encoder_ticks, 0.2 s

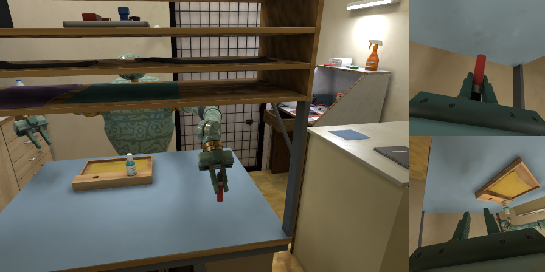R joints 94 102 -66 123 138 -63 -13, 472 -358 160, 52 55 -65, -72 69 0, 31. L joints 109 22 -91 38 86 -52 39, 867 287 114, 76 2 -64, -3 100 0, 19. Torso joints 175. Base. Camera 1537 117 544, -92 16 -35, 18 98 -1
3113,3207,1300,3445,3623,1331,1896,31,3285,2300,1011,2479,3025,1460,2493,19,175,0,0,2048

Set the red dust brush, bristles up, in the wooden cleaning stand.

3114,3208,1300,3445,3623,1331,1896,31,3307,2307,1022,2499,3034,1426,2501,0,175,0,0,2048
